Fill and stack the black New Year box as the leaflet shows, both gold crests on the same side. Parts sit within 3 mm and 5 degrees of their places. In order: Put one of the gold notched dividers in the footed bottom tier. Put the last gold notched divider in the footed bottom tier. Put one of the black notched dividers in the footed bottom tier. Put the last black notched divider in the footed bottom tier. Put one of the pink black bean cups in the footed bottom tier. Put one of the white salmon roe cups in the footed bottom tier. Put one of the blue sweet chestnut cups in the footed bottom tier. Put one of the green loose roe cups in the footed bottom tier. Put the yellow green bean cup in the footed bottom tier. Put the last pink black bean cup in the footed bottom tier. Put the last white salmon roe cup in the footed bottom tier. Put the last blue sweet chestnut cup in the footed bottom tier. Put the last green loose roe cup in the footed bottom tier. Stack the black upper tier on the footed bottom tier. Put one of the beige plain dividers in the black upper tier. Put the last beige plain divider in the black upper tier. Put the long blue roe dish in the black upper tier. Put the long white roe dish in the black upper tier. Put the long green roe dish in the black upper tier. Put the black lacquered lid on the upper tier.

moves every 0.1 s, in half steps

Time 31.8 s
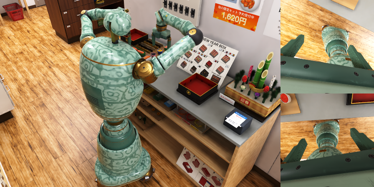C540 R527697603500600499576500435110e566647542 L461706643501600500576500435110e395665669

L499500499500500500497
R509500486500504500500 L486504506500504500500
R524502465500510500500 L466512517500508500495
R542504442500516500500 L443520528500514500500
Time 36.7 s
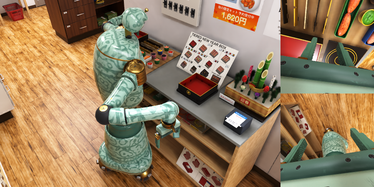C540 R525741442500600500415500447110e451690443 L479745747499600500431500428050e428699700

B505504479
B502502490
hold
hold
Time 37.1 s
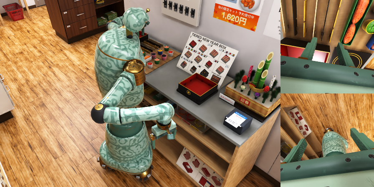C540 R520741441500600500413500451110e447690445 L490745747499600500427500432050e434699702

hold
L500524492500500500491
L499550482500500500475
L496572473e485530484
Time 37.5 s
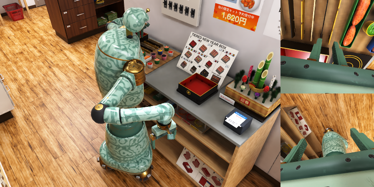C540 R520741441500600500413500451110e447690445 L490751745499600500427500432025e433701701

L497586469499498499496e485538481
L499586476e490534484
L500574486e497528489
L500554494501500499500
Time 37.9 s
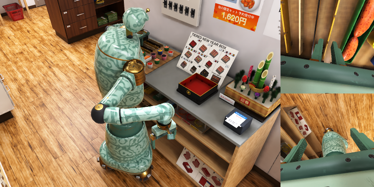C540 R520741441500600500413500451110e447690445 L489768740500600499428499431021e431708698

L499534499
L497516500
L500504500
L500500500
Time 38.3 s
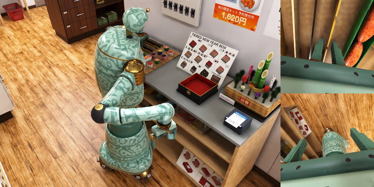C540 R520741441500600500413500451110e447690445 L489773740500600500428500431021e431709697

L500500500500500500479
hold
hold
hold
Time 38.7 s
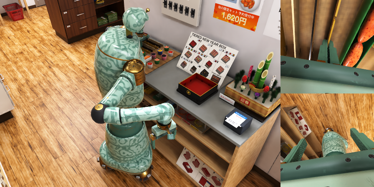C540 R520741441500600500413500451110e447690445 L489773740500600500428500431002e431709698

hold
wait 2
L500472500
L501444496e494486503
L513428479
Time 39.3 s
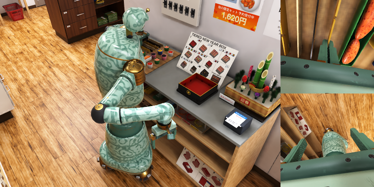C540 R520741441500600500413500451110e447690445 L489769740500600500428500431002e430708698

L526428458
L540450435499498501500e504474510
L553478420499496501500e511482511
L560490410499496501500e518480516
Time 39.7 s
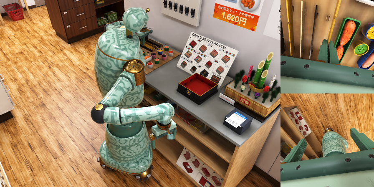C540 R520741441500600500413500451110e447690445 L498757727500600501429501430002e430703699

L560494407497496500500e531478520
L559494406497496500500e535478522
L559494409
L559494409497498500500
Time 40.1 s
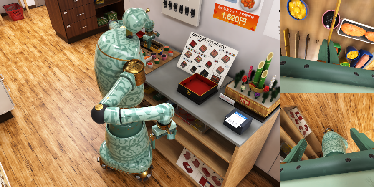C540 R520741441500600500413500451110e447690445 L509756710500600501431500428002e438697704

L559496409497496500500
L558496407499496499500
L558494407499496499500
L559494409499496501500
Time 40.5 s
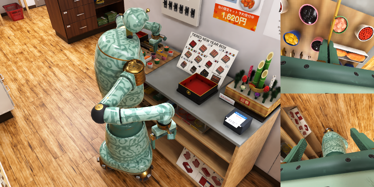C540 R520741441500600500413500451110e447690445 L523755688500600501433501426002e455688710

L559494409499496501500
L559494409499496499500
L559494409
L559494409499496499500
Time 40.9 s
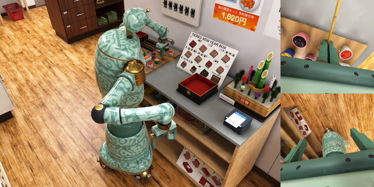C540 R520741441500600500413500451110e447690445 L537753669500600501435501424002e480679709

L559494409
L560494410499496499500
L560494410
L562494409499496499500
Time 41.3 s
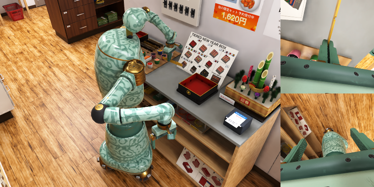C540 R520741441500600500413500451110e447690445 L549752649500600501437500423002e503674700

L560494407
L559494409500496500500
L560494410500496500500
L560494410499496499500
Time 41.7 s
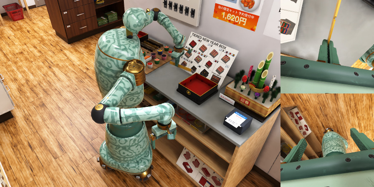C540 R520741441500600500413500451110e447690445 L562751630499600501439500421002e523672684

L560494407499496499500
L562494409499496499500
L562494409499496499500
L560494410
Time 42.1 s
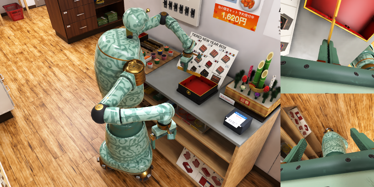C540 R520741441500600500413500451110e447690445 L574750612499600500441499419002e536672665

L556494414500496497500
L547494426
L536496445
L520498472
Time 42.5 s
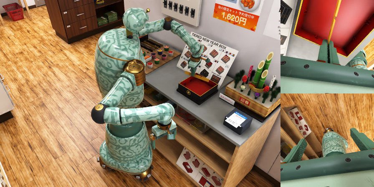C540 R520741441500600500413500451110e447690445 L585749594499600500443500418002e542675649

hold
hold
hold
hold
hold
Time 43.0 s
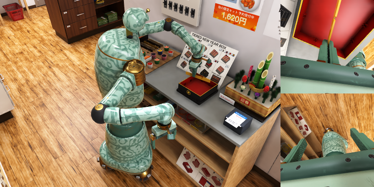C540 R520741441500600500413500451110e447690445 L586749593500600500443500418002e542675647

L520510497500498500500
L538522493500496500500
L535538493
L523544497500500497500
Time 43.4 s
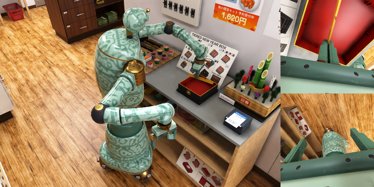C540 R520741441500600500413500451110e447690445 L592754592499600500444500417002e543680642

L511532500500510497500
L506518503499520499500
L506512506499528499500
L504512507500530500500
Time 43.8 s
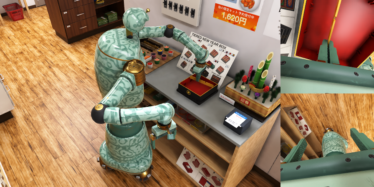C540 R520741441500600500413500451110e447690445 L594760593500600500434500425002e544685642

L503512506500526500500
L501516501500518500500
L501522501500508500500
L500528500e500510492
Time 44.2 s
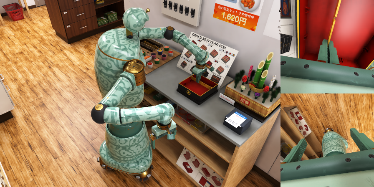C540 R520741441500600500413500451110e447690445 L595763594500600500424500435002e543689641

L500530500
L500528500
L500518500
hold
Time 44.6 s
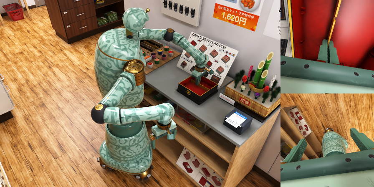C540 R520741441500600500413500451110e447690445 L595769594500600500424500435002e543691640

hold
L500500500500500500514
hold
hold
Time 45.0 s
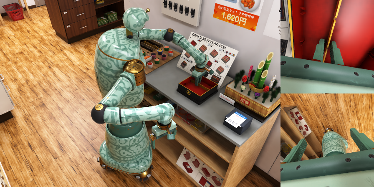C540 R520741441500600500413500451110e447690445 L595769594500600500424500435016e543691640

L499500501
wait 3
L500474500
L500444500
L499418501
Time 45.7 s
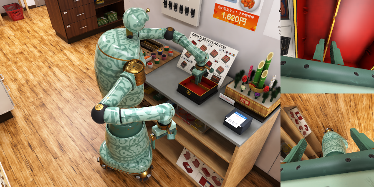C540 R520741441500600500413500451110e447690445 L595763594500600500424500435016e543688641

L494406508
L481418535
L467440563501500501504
L457470584e471466590
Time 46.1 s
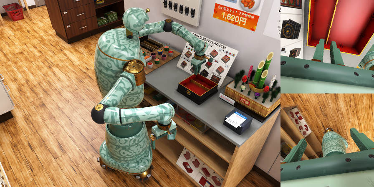C540 R520741440500600500413500451110e447690445 L592748599501600500424500435016e541677652

L454490593499498501504e464476594
L449500597
L448502596
L451500596
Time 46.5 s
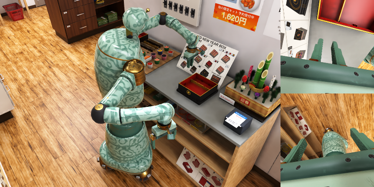C540 R520741441500600500413500451110e447690445 L582745618501600499424500435022e532673673

L449500597501498501504
L449502597
L448502598
L449502597
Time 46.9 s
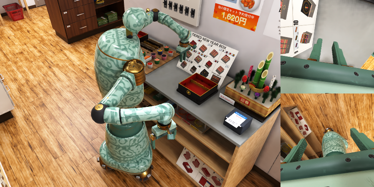C540 R520741441500600500413500451110e447690445 L572745639501600500425500434026e518674690

L451502596500498503504
L451502596
L449500597
L449500597
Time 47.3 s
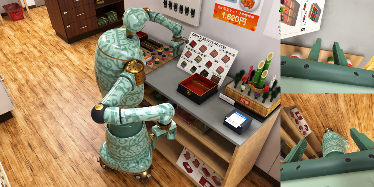C540 R520741441500600500413500451110e447690445 L560746662500600499425500433030e500676702

L449502597500498500504
L451502598
L451502596
L452502594
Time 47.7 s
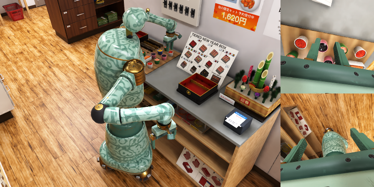C540 R520741441500600500413500451110e447690445 L549746683501600499426500433034e482680709

L451500596501498501504
L452500594
L452502594
L452502594
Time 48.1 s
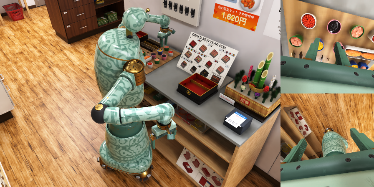C540 R520741441500600500413500451110e447690445 L539746704500600499426499432038e467683710

L452500594501498499505
L454500596
L454500596
L451500596
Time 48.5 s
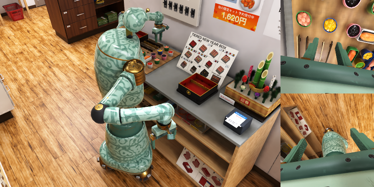C540 R520741441500600500413500451110e447690445 L528746725500600499427500432043e458685710

L452500594503498500504
L454500593
L454500596
L454500596
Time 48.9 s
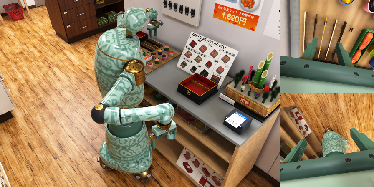C540 R520741441500600500413500451110e447690445 L518746746500600499428500431047e455685710

L457500593500498500503
L464500575
L474500553
L488500528
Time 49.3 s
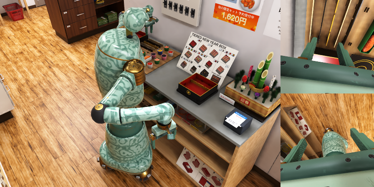C540 R520741441500600500413500451110e447690445 L509747762500600498428499431050e460685710

L498500510503500500500
hold
hold
hold
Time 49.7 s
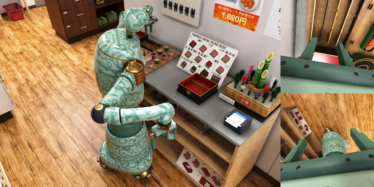C540 R520741441500600500413500451110e447690445 L509747763500600499428500431050e460685710

hold
L501498499
L503498500
hold
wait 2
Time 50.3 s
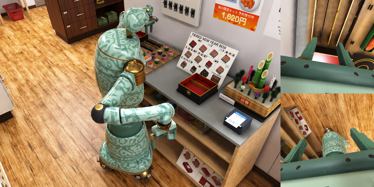C540 R520741441500600500413500451110e447690445 L509747763500600500428500431050e460685710

L497522491500500500490
L496548484500500500474
L495570480
L496584479500502500497
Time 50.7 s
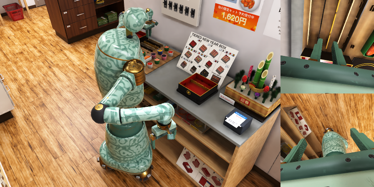C540 R520741441500600500413500451110e447690445 L509756760500600500428500431024e459686710

L497580483
L499566490
L497548497
L497532500
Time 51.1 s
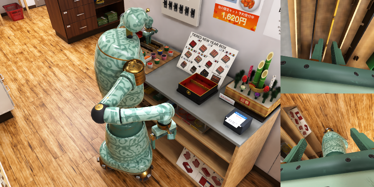C540 R520741441500600500413500451110e447690445 L508771758500600500427499431021e462688710

L500516500501500499500
L500504500
hold
L499498501500500500479
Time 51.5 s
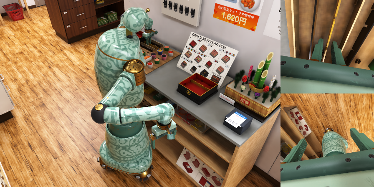C540 R520741441500600500413500451110e447690445 L508773758500600500427500431021e463688710

hold
hold
L499500499
hold
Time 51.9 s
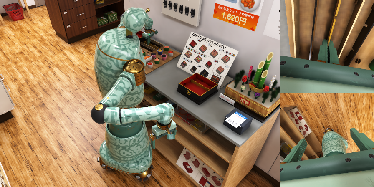C540 R520741441500600500413500451110e447690445 L508773758500600500427500431002e463688710

hold
hold
L501472496
L504444490
L515434461
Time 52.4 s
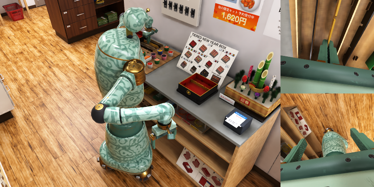C540 R520741441500600500413500451110e447690445 L509767757500600500427501431002e459687710

L528444431499498501500
L538462410499496501500
L541482399497496500500
L541492396497496500500
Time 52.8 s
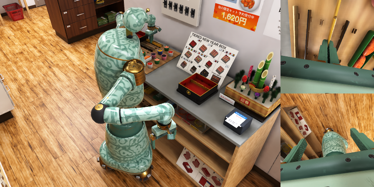C540 R520741441500600500413500451110e447690445 L516759740500600501429501430002e452685709

L541494393497496500500
L541494393499496501500
L542494392499496501500
L544492393497496500500
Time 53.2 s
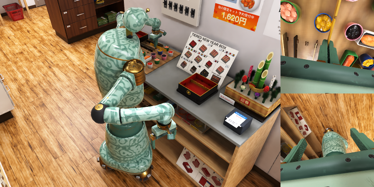C540 R520741441500600500413500451110e447690445 L524758720500600501431501428002e455685710

L542492394497496500500
L541494396
L542494394500496500500e558500505
L542492394e568496501
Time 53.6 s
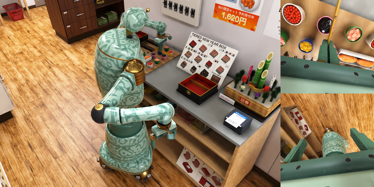C540 R520741441500600500413500451110e447689445 L534756694500600501433501425002e465686710

L541492396497496500500e576496495
L539494394497496500500e581498491
L541492396e586494485
L541492396500498500500
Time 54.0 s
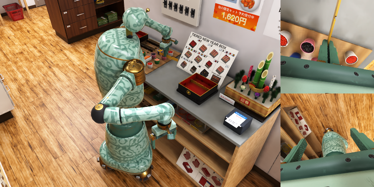C540 R520741441500600500413500451110e447690445 L543755671500600500435500424002e483685708

L541492399500496500500
L542492397499496499500
L542492397497496500500
L541492399499496501500
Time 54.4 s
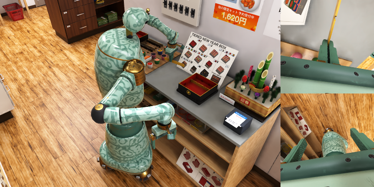C540 R520741441500600500413500451110e447690445 L551754651500600501437500422002e504683700

L541492399500496500500
L541492396499496499500
L541492399499496499500
L541492399
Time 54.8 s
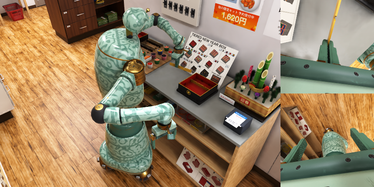C540 R520741441500600500413500451110e447690445 L561752626499600501440500420002e523682685

L542492397499498499500
L542492397499496499500
L542492397499496499500
L544492396499496499500
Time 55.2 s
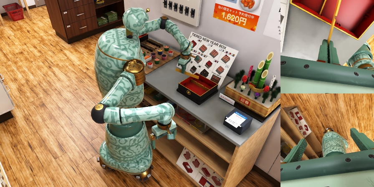C540 R520741441500600500413500451110e447690445 L570750604499600501442500418002e536681665

L541492401499496499500
L533494417
L523496441499498499500
L514498469
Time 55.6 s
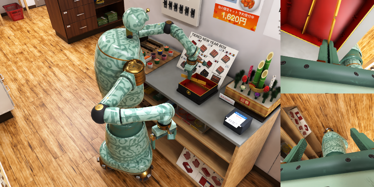C540 R520741441500600500413500451110e447690445 L577749585499600500444500417002e542681647

L506498492
hold
hold
hold
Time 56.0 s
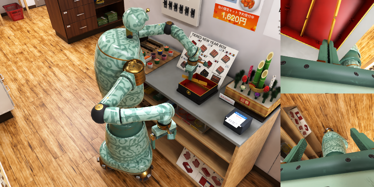C540 R520741441500600500413500451110e447690445 L578749584500600500444500417002e543681646

hold
hold
L499500501
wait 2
L499498501
L500502500
L511520492
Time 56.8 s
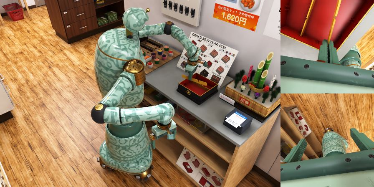C540 R520741441500600500413500451110e447690445 L578750584500600500444500417002e543681646

L520538486
L516542490500504497500
L507536499500510497500
L503524503499522499500
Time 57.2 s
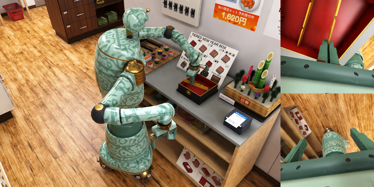C540 R520741441500600500413500451110e447690445 L581758583500600500440500420002e543688642

L504516504500532500500
L506512506500532500500
L504512504500526500500
L501522504499514499500
